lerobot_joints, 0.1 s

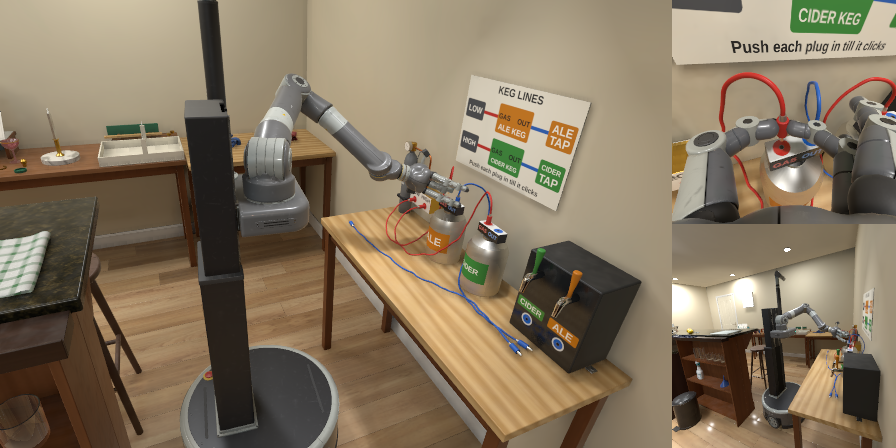R joints -72 70 -61 121 35 -38 147, 734 94 1045, 94 -22 -26, -22 -97 1, 8, tips 0 -18 157, 30 94 176, 0 13 160, -30 94 176. Torso joints 835. Base. Camera -102 -1112 1610, 28 84 -47, 95 -30 4
{"j1.pos": -72.4, "j2.pos": 69.6, "j3.pos": -61.1, "j4.pos": 121.0, "j5.pos": 35.0, "j6.pos": -37.7, "j7.pos": 146.9, "grip.pos": 5, "thumb_x.pos": 0.0, "thumb_y.pos": -18.3, "thumb_z.pos": 157.2, "index_x.pos": 30.3, "index_y.pos": 94.0, "index_z.pos": 176.4, "middle_x.pos": 0.0, "middle_y.pos": 12.8, "middle_z.pos": 159.7, "ring_x.pos": -30.3, "ring_y.pos": 94.0, "ring_z.pos": 176.1, "t1.pos": 834.5, "forward.pos": 0.0, "left.pos": 0.0, "turn_left.pos": 0.0}

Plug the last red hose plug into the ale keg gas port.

{"j1.pos": -72.5, "j2.pos": 71.0, "j3.pos": -60.8, "j4.pos": 120.7, "j5.pos": 36.2, "j6.pos": -37.9, "j7.pos": 146.8, "grip.pos": 0, "thumb_x.pos": 0.0, "thumb_y.pos": -8.9, "thumb_z.pos": 152.0, "index_x.pos": 30.3, "index_y.pos": 93.6, "index_z.pos": 176.6, "middle_x.pos": 0.0, "middle_y.pos": -3.2, "middle_z.pos": 150.5, "ring_x.pos": -30.3, "ring_y.pos": 94.2, "ring_z.pos": 176.0, "t1.pos": 834.5, "forward.pos": 0.0, "left.pos": 0.0, "turn_left.pos": 0.0}
